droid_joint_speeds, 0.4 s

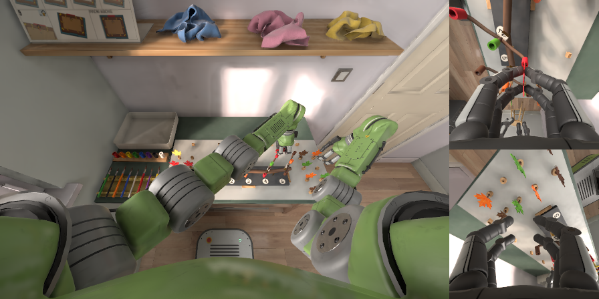R joints 43 15 45 47 140 138 -56, 488 -504 1027, 13 17 -98, -81 59 0, 34, tips 19 -25 146, 18 25 147, -18 25 146, -18 -25 146. L joints -45 66 -2 25 157 101 14, 516 -295 1038, -3 -17 -98, 100 -1 -3, 0, tips 18 6 147, 18 -8 146, -18 -7 146, -18 7 146. Torso joints 848. Base. Head 0 57. Camera 104 -4 1681, 54 0 -84, 0 -100 0

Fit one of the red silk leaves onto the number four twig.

[0.00, 0.00, 0.00, 0.00, 0.00, 0.00, 0.00, 0.73, 0.000, 0.000, 0.000, 0.000, 0.000, 0.000, 0.000, 0.000, 0.000, 0.000, 0.000, 0.000, 0.00, 0.00, 0.00, 0.00, 0.00, 0.00, 0.00, 0.96, -0.002, 0.012, 0.001, 0.000, -0.014, 0.001, 0.000, -0.014, 0.001, 0.000, 0.014, 0.001, 0.000, 0.000, 0.000, 0.000, 0.00, 0.00]
